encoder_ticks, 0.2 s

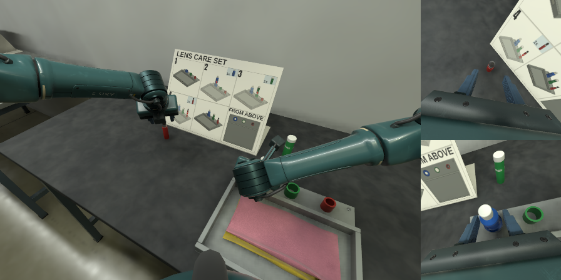R joints 88 27 -115 116 -144 94 -53, 484 -150 61, 66 -34 -67, -47 -88 -2, 51. L joints 104 23 -122 78 -108 55 -102, 655 161 121, 56 12 -82, 21 -98 0, 54. Torso joints 421. Base. Head 0 41. Camera 114 0 497, 75 0 -66, 0 -100 0
3054,2357,735,3364,407,3122,1446,51,3232,2306,664,2936,823,2674,892,54,421,0,0,2048,2047,2514

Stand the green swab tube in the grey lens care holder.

3079,2355,760,3409,443,3165,1452,51,3232,2306,664,2936,822,2674,892,54,421,0,0,2048,2047,2514
